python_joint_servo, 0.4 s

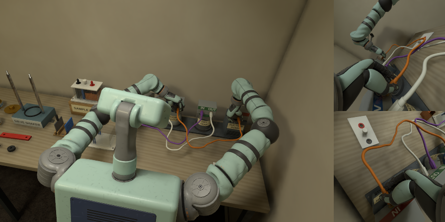R joints 120 71 -102 64 142 -101 -57, 639 -409 149, 19 -61 -77, -15 75 -64, 8, tips 16 26 105, 20 46 106, 7 48 106. L joints 101 23 -48 50 131 -78 -34, 640 -105 151, 5 -32 -95, 9 95 -31, 8, tips 13 -26 105, 20 -46 106, 4 -47 106. Torso joints 112. Base. Camera -248 -149 850, 78 9 -62, 17 -98 7
right.servo_j([2.088, 1.234, -1.775, 1.117, 2.471, -1.770, -0.996])
right.gripper.move(0.008)
right.move_thumb(0.016, 0.026, 0.105)
right.move_index(0.020, 0.046, 0.106)
right.move_middle(0.007, 0.048, 0.106)
left.servo_j([1.755, 0.393, -0.832, 0.878, 2.291, -1.365, -0.589])
left.gripper.move(0.008)
left.move_thumb(0.013, -0.026, 0.105)
left.move_index(0.020, -0.046, 0.106)
left.move_middle(0.004, -0.047, 0.106)
torso.move(0.112)
base.move(0.000, 0.000, 0.000)

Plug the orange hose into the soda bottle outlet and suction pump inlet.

right.servo_j([2.074, 1.190, -1.766, 1.037, 2.480, -1.783, -1.024])
right.gripper.move(0.000)
right.move_thumb(0.017, 0.061, 0.088)
right.move_index(0.016, 0.029, 0.098)
right.move_middle(0.004, 0.030, 0.096)
left.servo_j([1.762, 0.377, -0.818, 0.807, 2.309, -1.395, -0.630])
left.gripper.move(0.000)
left.move_thumb(0.016, -0.059, 0.089)
left.move_index(0.016, -0.029, 0.097)
left.move_middle(0.004, -0.030, 0.096)
